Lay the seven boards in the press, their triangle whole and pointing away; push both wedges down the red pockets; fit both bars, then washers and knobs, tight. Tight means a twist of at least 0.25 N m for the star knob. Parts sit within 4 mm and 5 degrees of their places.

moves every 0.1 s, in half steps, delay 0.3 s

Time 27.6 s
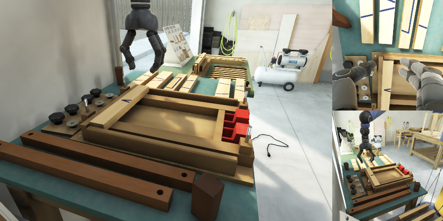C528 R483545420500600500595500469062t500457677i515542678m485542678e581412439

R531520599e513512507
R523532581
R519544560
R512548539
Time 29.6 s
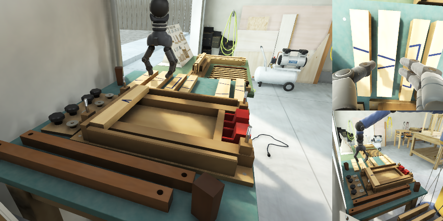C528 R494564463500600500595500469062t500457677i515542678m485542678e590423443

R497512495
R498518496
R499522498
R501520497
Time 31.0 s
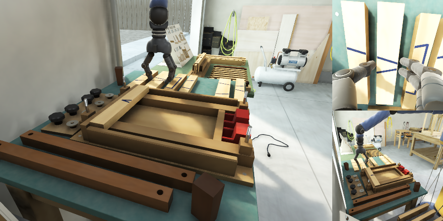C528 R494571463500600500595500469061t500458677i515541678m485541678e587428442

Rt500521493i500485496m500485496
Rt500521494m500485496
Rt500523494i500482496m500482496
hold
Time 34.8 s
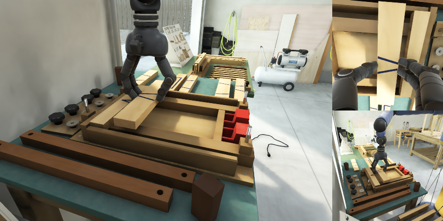C528 R490555375500600501405499531050t500464676i515536678m485536678e574433434

hold
hold
hold
R503500496497500499500
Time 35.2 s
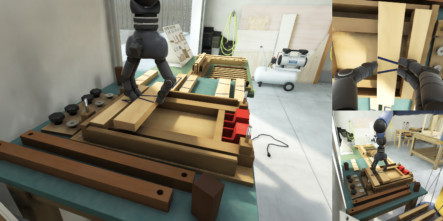C528 R490556375500600501405500531050t500464676i515536678m485536678e574433434

R503506494
R503512494
R502514495
R501512497
R501508497
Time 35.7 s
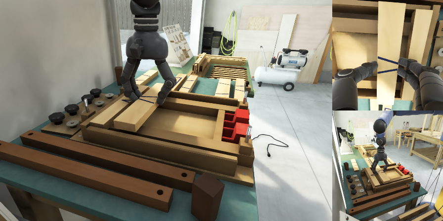C528 R490557375500600499405500531050t500464676i515536678m485536678e574434434

R501502497498500501500
hold
hold
hold
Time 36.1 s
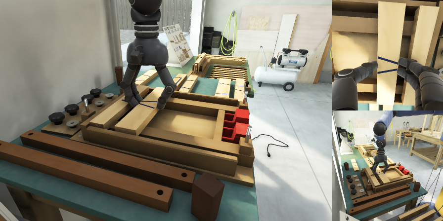C528 R490560375500600499405500531050t500464676i515536678m485536678e574436433

R501498497t500511498i500491498m500491498
Rt500501500i500499500m500499500
R501498497t500499500i500502500m500502500
Rt500498500i500503500m500503500
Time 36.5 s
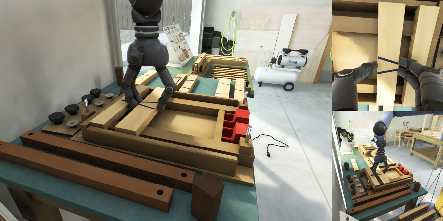C528 R490560375500600498405500531050t500464676i515536678m485536678e574437434

Rt500498500
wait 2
Rt500499500
R501490497505500509500
R503480496511500524500t500499500
R493478499512500526500t500499500e532490521
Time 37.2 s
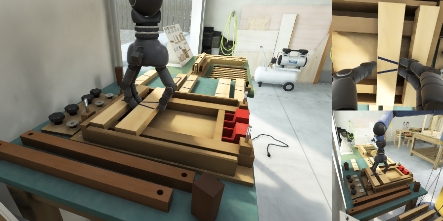C528 R490561375500600498405500531057t500460676i515540678m485540678e574437434

R473486505
R460494510
R460500510
R472498506
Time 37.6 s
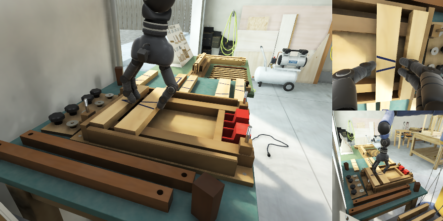C528 R488557375486599504406485531059t500458677i515540678m485540678e579435437

Rt500502500
R499498498
Rt500504500
R499498498t500505499
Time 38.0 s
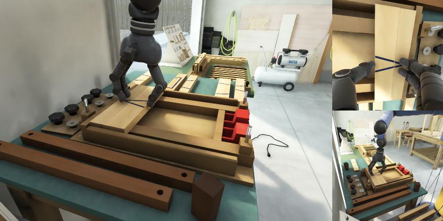C528 R481557377487599504406486531061t500456677i515540678m485540678e575435435

hold
Rt500505499
R504498498t500501500i500495500m500495500
R511494494
R512490493500500500500i500495500m500495500
R507486496498500496500t500503500i500499500m500499500
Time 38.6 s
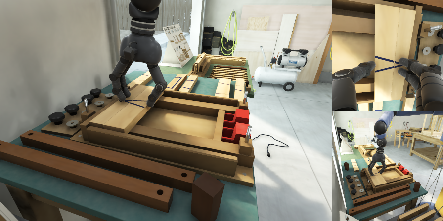C528 R481557377486599504406486531061t500456676i515540678m485540678e575435434

R506480499498500492500t500510499i500494499m500494499
R511474503496500488500t500505500i500498500m500498500
R525474512495500487500t500505500e502478504
R543476525497500486500t500505499i500496499m500496499
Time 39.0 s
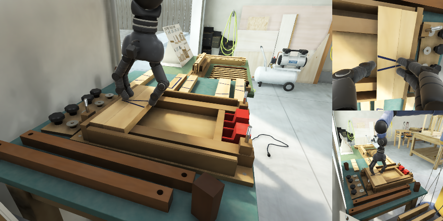C528 R483556377487599504406487531055t500458677i515535678m485535678e576435435

R563480536496500488500t500512497i500491498m500491498
R579492546496502493500t500500501i500501500m500501500e563476536
R594502556500502496500i500504501e574460540
R602504559t500494502e588478541
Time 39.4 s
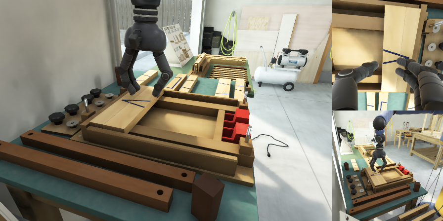C528 R488551380496600501405496531044t500465676i515532678m485532678e578430437

R609508559e605498543
R611510563e616500542
R611512563499502498500e619506536
R608504565e624500531
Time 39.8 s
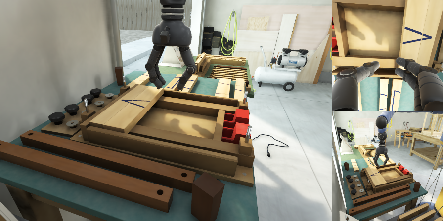C528 R506551391500600500405500532042t500467677i515531677m485531677e595424446

R608508562e622498525
R611510563e626502518
R609508564e627504511
R611510563e625502505
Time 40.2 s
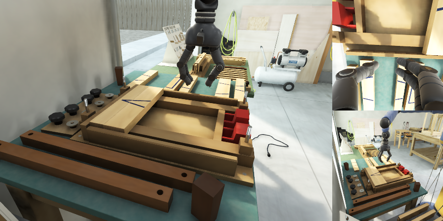C528 R533553408500600500405500533045t500465677i515532678m485533678e622424454

R608512560e626514498
R599510558500502500500e621516492
R586512549e599506490
R568516538
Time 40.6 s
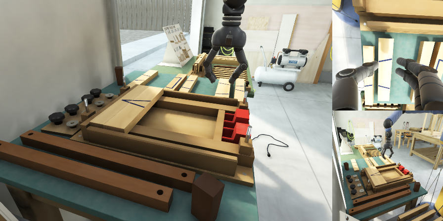C528 R555556421500600499405500533045t500465677i515532678m485533678e650424457

R548518526
R531516515
R515514508
R505510502
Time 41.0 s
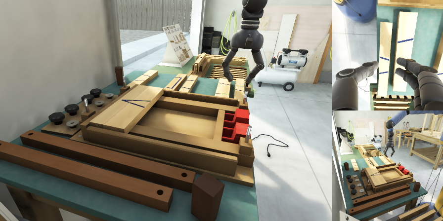C528 R577560434500600499406500533045t500465677i515532678m485533678e673426455

R502504499
hold
hold
hold
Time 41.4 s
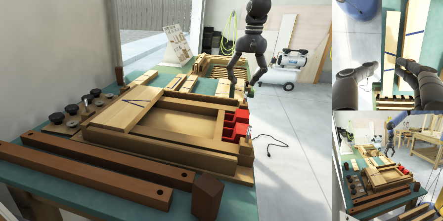C528 R581564437500600499406500533045t500465677i515532678m485533678e676427454

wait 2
R498516496502502499500
R496530497
R496520497
R501504497
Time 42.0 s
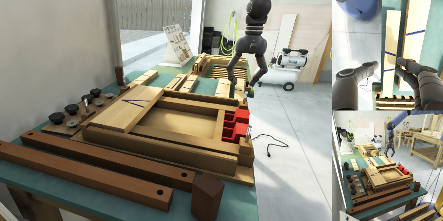C528 R581564437500600499406500534045t500465677i515532678m485533678e677427454

R512498493
R518498490
R513498491
R504496495
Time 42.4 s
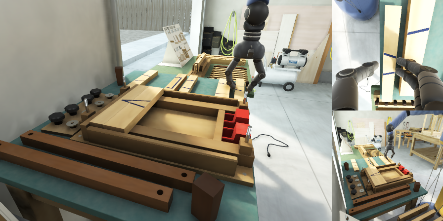C528 R581569437500600500406501534045t500465677i515532678m485533678e674429455

R496494500
R489494501
R491500500
R497508499
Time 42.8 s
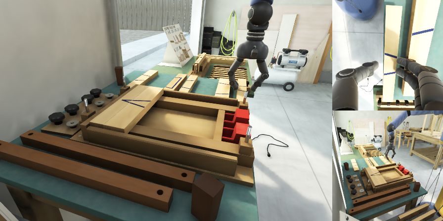C528 R583569436500600500406500534045t500465677i515533678m485533678e676429454

R501510497
R501506497
hold
hold
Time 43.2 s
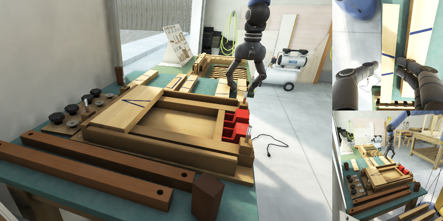C528 R582570437500600500406500534045t500465677i515533678m485533678e675430454

Rt500505500i500497501m500497501
Rt500513500i500489501m500489501
R501498497i500488500m500488500e494494501
Rt500503499i500497499m500497499e494494501
Rt500509496i500493497m500493497
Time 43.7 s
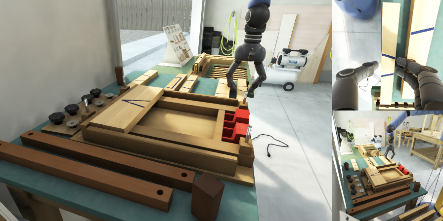C528 R582571437500600500406500534044t500466677i515532678m485533678e674430454

Rt500518493i500487495m500487495
Rt500522491i500484494m500484494
hold
Rt500522491i500482494m500482494
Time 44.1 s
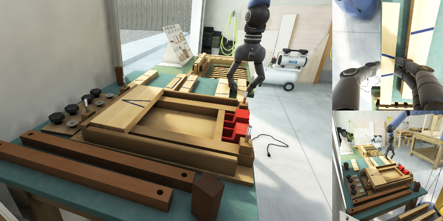C528 R582571437500600500406500534032t500472677i515527678m485527678e674429455

Rt500522492
hold
R501484497
R498468496
R494454494
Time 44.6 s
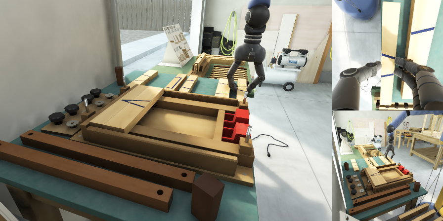C528 R582571437500600500406500534030t500474676i515526678m485527678e674429455

R488444486
R476442477
R460444465
R442456452
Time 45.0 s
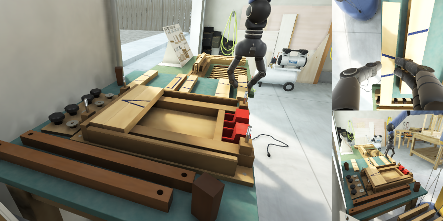C528 R581565437500600500406500534030t500474676i515526678m485527678e675427454

R427472441e410492510
R416484432499498498500e394494510
R410490426e386502504
R408492422e386506500
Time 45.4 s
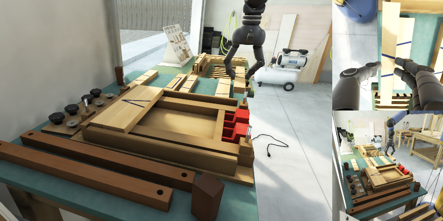C528 R573554429500600500406500534030t500474676i515526678m485527678e668425456

R408490422e385506494
R408492422e387510488
R408494422501498502500e386510482
R406492423e385508476
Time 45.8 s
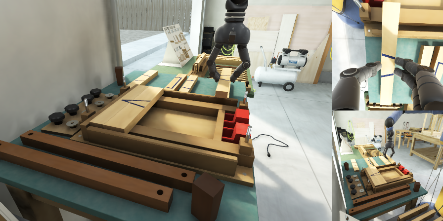C528 R556553416501600500406501534030t500474676i515526678m485527678e642424457

R406492423498498501500e389508471
R408492422498498501500e393510467
R412494425e395510461
R416496429e403512459
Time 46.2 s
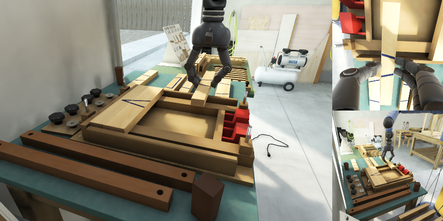C528 R532552397501600500406501533030t500474676i515526678m485527678e615426453

R425498436e415512460
R440502448e434514465
R454508461501498502500e451516472
R471510475e470512482
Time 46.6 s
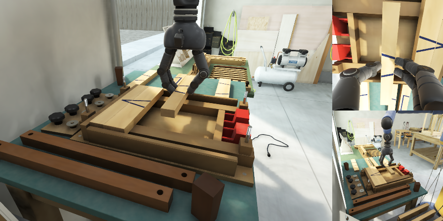C528 R514551382501600500405501532030t500474676i515526678m485527678e591427444

R484512483e486512491
R496510493e499514498
R500506496e503510501
Re500504500
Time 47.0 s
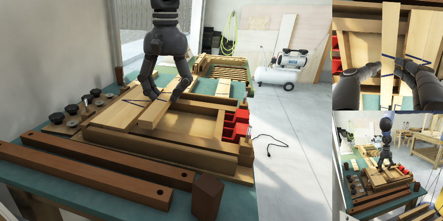C528 R501554372501600500405501531030t500474676i515526678m485527678e578429437

hold
hold
hold
hold
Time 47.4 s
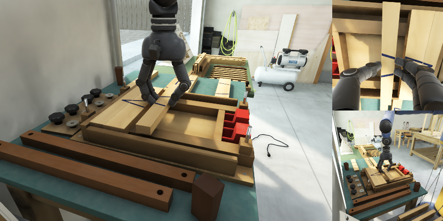C528 R501556371501600500405501531030t500474676i515526678m485527678e577431436

hold
hold
R502498499
hold
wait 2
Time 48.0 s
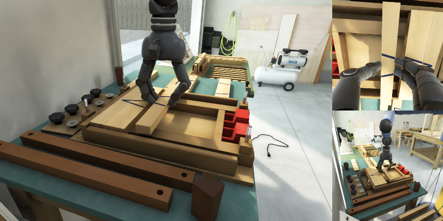C528 R501556371500600500405500531030t500474676i515526678m485527678e578431436

R502502499
R504508498500502500500
R504514498
R502516499
R502514499
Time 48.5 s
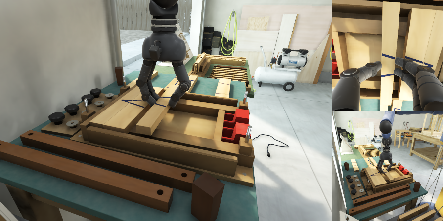C528 R501557371500600500405500532030t500474676i515526678m485527678e578431437

R502510499
R502508499
hold
hold
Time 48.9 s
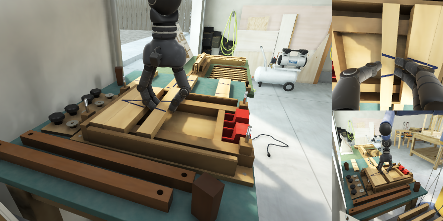C528 R501560371500600500405500532030t500474676i515526678m485526677e578434436

hold
R501498497
R500496496
hold
R500498496
R500500496
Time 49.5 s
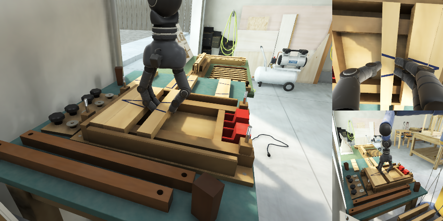C528 R501561371500600500405500532030t500474676i515526678m485526678e578434436

hold
R501500497
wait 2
R501502497t500511497i500491498m500491498
Rt500501500i500499500m500499500
Rt500499500i500501500m500501500
Rt500498500i500503500m500503500
Rt500498500
hold
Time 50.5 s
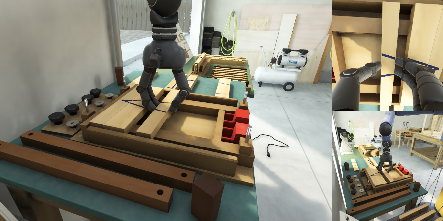C528 R501561371500600500405500532031t500473676i515527678m485527678e578434436

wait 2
Ri500502500m500502500
hold
R501490497504500512500
R504478498511498533500e553492531
R496474502512498535500i500501500m500499500
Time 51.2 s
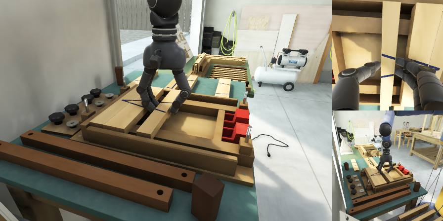C528 R501561371500600500405500532036t500470677i515529678m485529678e578435436

R477484508505500518500i500499500
R462494509t500500499
R459498508
R470498507501500502500
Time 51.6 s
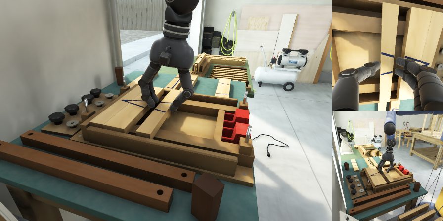C528 R500558372483598505407482531038t500470677i515530678m485531678e585433440

R489498501
hold
Rt500505499
Rt500506499
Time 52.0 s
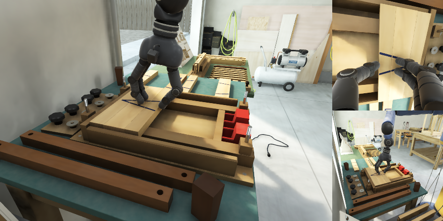C528 R493558374482598505407481531040t500467676i515529678m485529678e583434439

hold
Rt500507499
R504498498t500496500i500509500m500509500
R509496495t500495500
R511492494499500498500t500493500i500508500m500508500
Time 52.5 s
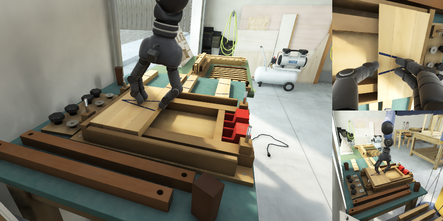C528 R493558374481598506407480531040t500467676i515529678m485529678e583434439

R507484496499500494500
R503478501496500488500e485480492
R498474508496500484500
R493472524495500482500
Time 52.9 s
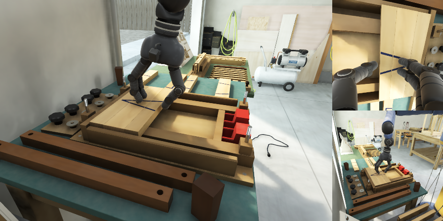C528 R494557374482598505407482531054t500461676i515538678m485538678e583434439

R489474542495500482500
R485480565494500485500
R484490584497500490500
R483500603500500496500e514490509
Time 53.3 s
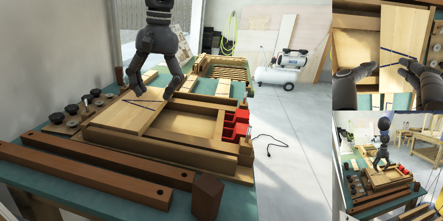C528 R494552377492600502405492531056t500460676i515539678m485539678e580429438

R478504612
R478506619
R479506621
R479508616e497500499
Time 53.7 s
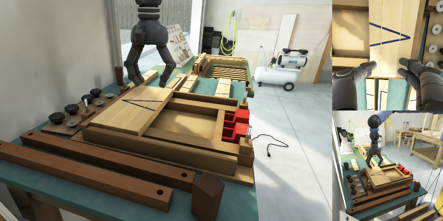C528 R490551395500600499405500532056t500460676i515539678m485539678e582425439

R477508617
R475506618503500501500
R481510620
R480508615
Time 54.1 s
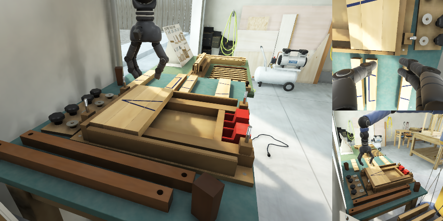C528 R484553426500600499405501531056t500460676i515539678m485539678e584425441

R482510605
R484514588e453520473
R486520571
R489520547
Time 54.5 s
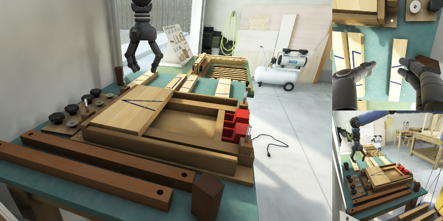C528 R478556453501600498405501531056t500460676i515539678m485539678e580427438

R495522528
R499518512
R501514502
R501506497
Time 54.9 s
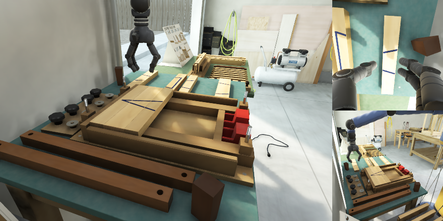C528 R475561467500600499405501531056t500460676i515539678m485539678e572431433

R500502496
hold
hold
hold
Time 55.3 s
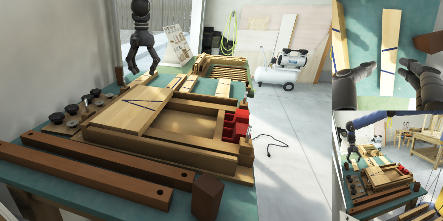C528 R475564469500600499405500531056t500460676i515539678m485539678e571434432

hold
hold
hold
R502494495
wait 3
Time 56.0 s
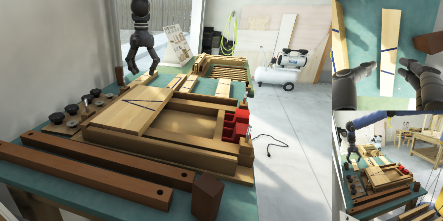C528 R475564469500600500405500531056t500460676i515539678m485539678e571434432

R500502496
R497510495
R498520496
R500524496
R503520496
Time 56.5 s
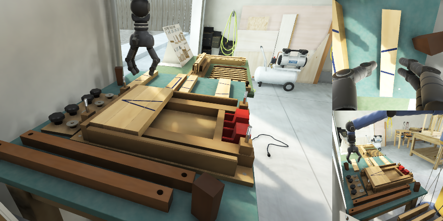C528 R475565468500600500405500531056t500460676i515539678m485539678e570435431

R502514499
hold
hold
hold
